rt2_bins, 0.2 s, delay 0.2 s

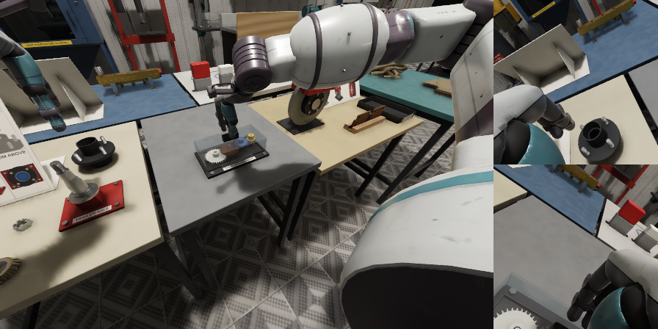R 652 -379 118, 1 -2 -100, 96 -28 2, 27, tips 21 35 153, 30 83 154, 6 83 154. L 798 -5 262, 0 0 -100, -100 0 0, 119, tips 22 14 152, 30 -130 154, 6 -130 154. Base. Camera 235 -58 444, 52 -51 -68, -70 -72 0

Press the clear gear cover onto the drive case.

0 111 133 156 128 128 128 127 128 125 128 128 131 128 128 130 128 128 128 128 128 128 128 0 128 128 128 128 128 128 128 128 128 128 128 128
